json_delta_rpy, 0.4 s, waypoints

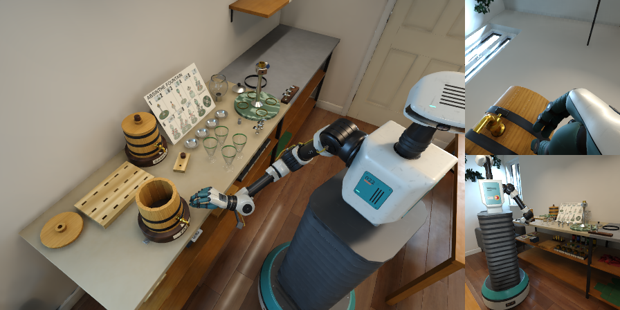R 443 -451 917, 80 -53 -27, 23 -15 96, 7, tips 15 37 125, 22 59 125, 5 60 125, -10 40 67, -22 39 60. Base. Camera 687 95 1857, -42 -53 -74, -80 60 3

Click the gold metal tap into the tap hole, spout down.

{"arm": {"position": {"x": 0.3, "y": -0.1, "z": -0.1}, "grip": 0.42, "thumb": {"thumb_x": 0.4, "thumb_y": -0.1, "thumb_z": -0.2}, "index": {"index_x": -0.3, "index_y": 36.6, "index_z": 0.9}, "middle": {"middle_x": -0.7, "middle_y": 34.3, "middle_z": 4.0}, "ring": {"ring_x": -0.1, "ring_y": 0.1, "ring_z": 0.3}, "little": {"little_x": 0.7, "little_y": -0.2, "little_z": -0.1}}}
